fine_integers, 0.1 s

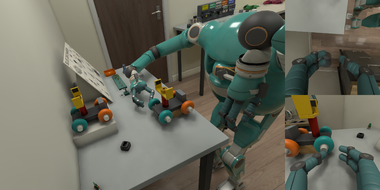R 489 -94 50, 5 96 -28, 100 -5 0, 28, tips 0 -22 144, 12 23 146, -12 23 147. L 359 279 154, 0 0 -100, -100 -1 0, 30, tips 0 24 146, 12 -23 147, -12 -23 147. Base. Camera 678 494 489, -24 -80 -54, -91 38 -16
48900,-9405,4987,-14601,-13837,-10919,2803,0,-2188,14379,1152,2341,14613,-1151,2309,14675,35865,27880,15429,-22299,22095,-18,3033,0,2413,14573,1152,-2343,14690,-1151,-2318,14681,0,0,0

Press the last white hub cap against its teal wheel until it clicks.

48942,-8290,4890,-14688,-13767,-11017,3263,0,-2691,14782,1152,2353,14607,-1152,2297,14680,35925,28098,15375,-22313,22107,-47,3027,0,2416,14567,1152,-2332,14696,-1151,-2308,14687,10,17,4
